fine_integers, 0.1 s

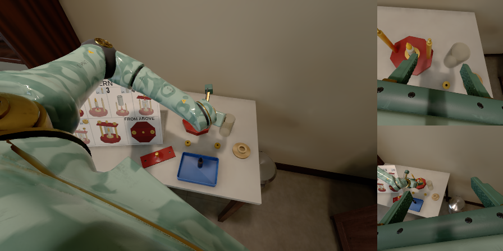R 374 -202 1448, 62 60 -50, 74 -67 12, 110. L 496 226 978, 68 13 -72, 19 -98 0, 80. Base. Head 37 53. Camera 90 44 1487, 48 36 -80, 60 -80 0
37384,-20214,144794,-22314,-10814,-13593,11000,49572,22577,97832,-28363,-2721,-11395,8035,0,0,0,6375,9288

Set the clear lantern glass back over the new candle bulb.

37417,-20232,144781,-22308,-10814,-13589,11000,52597,19561,96695,-28484,-2628,-11313,8035,2,-1,0,6371,9287
